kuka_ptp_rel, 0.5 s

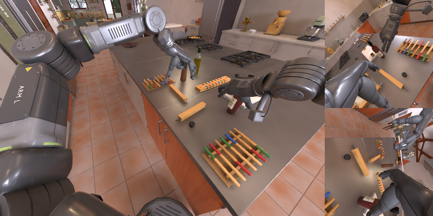R joints 116 43 -101 111 70 -55 5, 536 -116 210, 51 -27 -82, 47 88 0, 96, tips 15 -12 123, 24 105 124, 6 106 125, -10 40 66, -21 39 60. L joints 122 37 -101 81 123 -65 -19, 536 122 270, 0 0 -100, -50 87 0, 96, tips 15 12 123, 23 -106 124, 6 -106 125, -10 -40 67, -21 -39 60. Torso joints 281. Base. Head 21 40. Camera 98 33 497, 68 27 -68, 36 -93 -2

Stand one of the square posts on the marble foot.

R: PTP_REL {A1 0.19, A2 0.49, A3 0.06, A4 0.64, A5 -0.08, A6 -0.10, A7 0.18}
L: PTP_REL {A1 0.36, A2 0.09, A3 -0.04, A4 0.66, A5 -0.16, A6 0.13, A7 0.57}
SET_base({forward 45.6, left 48.5, turn_left -5.48})
